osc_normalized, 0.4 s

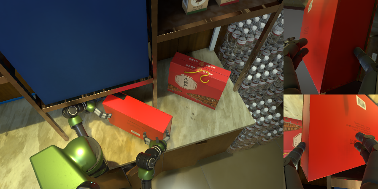R 446 272 252, 36 72 -60, -91 42 -4, 106, tips 0 -63 145, 12 60 147, -12 60 147. L 302 570 241, 78 -46 -43, 46 88 -12, 100, tips 0 60 145, 12 -57 147, -12 -57 147. Camera 171 -152 1571, 22 45 -86, 85 -52 -5

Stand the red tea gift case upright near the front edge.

[0.409, -0.426, 0.002, 0.015, 0.001, 0.098, -0.44, 0.000, 0.000, 0.000, 0.000, 0.000, 0.000, 0.000, 0.000, 0.000, 0.309, -0.477, -0.002, 0.042, 0.025, 0.082, -0.36, 0.000, 0.000, 0.000, 0.000, 0.000, 0.000, 0.000, 0.000, 0.000]
